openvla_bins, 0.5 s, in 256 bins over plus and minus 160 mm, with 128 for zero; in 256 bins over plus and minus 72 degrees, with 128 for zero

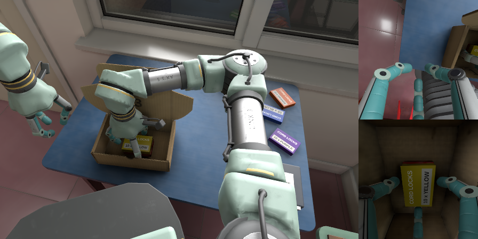R -142 70 668, -2 58 81, -59 65 -48, 79, tips 0 -49 146, 42 24 146, -40 23 146. L -334 12 578, -3 59 81, 86 -39 32, 29, tips 0 23 147, 19 -11 147, -20 -11 146. Base. Camera 620, 2 -58 -81

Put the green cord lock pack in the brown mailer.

129 119 111 128 128 128 152 128 128 128 128 128 128 128 128 128 128 128 128 128 128 128 52 128 128 128 128 128 128 128 128 128 128 128 128
